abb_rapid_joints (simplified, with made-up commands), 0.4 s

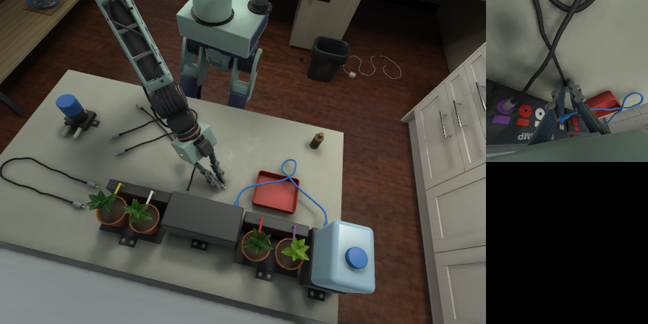R joints 23 59 49 107 -40 17 -32, 537 247 24, 16 49 -86, -95 31 0, 12. Torso joints 372. Base. Camera 790 371 703, -45 -10 -89, -37 93 8
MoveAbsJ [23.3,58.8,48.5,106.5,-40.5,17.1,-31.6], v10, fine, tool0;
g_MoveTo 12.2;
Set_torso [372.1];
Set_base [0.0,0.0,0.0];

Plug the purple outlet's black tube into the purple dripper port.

MoveAbsJ [19.4,46.9,47.8,110.5,-34.6,15.4,-20.5], v200, fine, tool0;
g_MoveTo 0.0;
Set_base [0.1,0.0,0.0];
